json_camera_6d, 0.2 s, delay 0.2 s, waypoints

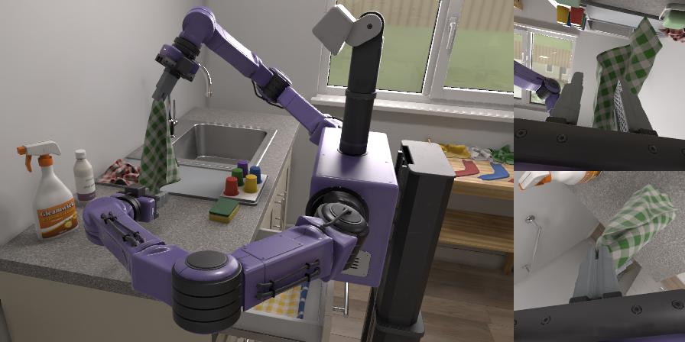R -248 -190 1045, -49 87 3, 64 34 68, 2. L -248 61 995, 21 -18 96, -97 -13 19, 40. Base. Camera 1555, 4 -91 -41
{"right": {"position": [-0.248, -0.190, 1.045], "rotation": [-0.584, -0.354, 0.730, 0.644, 0.344, 0.683], "gripper": 0.002}, "left": {"position": [-0.248, 0.061, 0.995], "rotation": [-0.088, 0.976, 0.198, -0.973, -0.127, 0.194], "gripper": 0.040}, "base": [0.000, 0.000, 0.000]}

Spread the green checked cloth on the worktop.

{"right": {"position": [-0.248, -0.190, 1.045], "rotation": [-0.584, -0.354, 0.730, 0.645, 0.344, 0.682], "gripper": 0.003}, "left": {"position": [-0.241, 0.043, 1.031], "rotation": [-0.089, 0.977, 0.196, -0.973, -0.127, 0.194], "gripper": 0.032}, "base": [0.001, 0.000, 0.000]}
